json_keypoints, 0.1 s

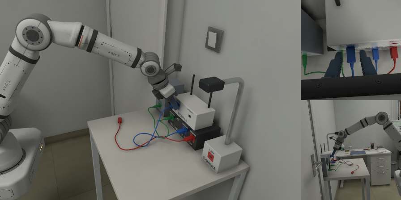R 747 21 137, 50 13 -86, 25 -97 0, 35. Camera 476 -758 605, 19 85 -48, 98 -19 4
{"arm": {"points": [686.7, 4.8, 239.4, 740.1, 47.0, 136.8, 753.8, -6.0, 136.7]}}

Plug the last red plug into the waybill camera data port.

{"arm": {"points": [674.3, 0.3, 253.1, 726.9, 43.4, 150.5, 741.5, -9.4, 150.4]}}
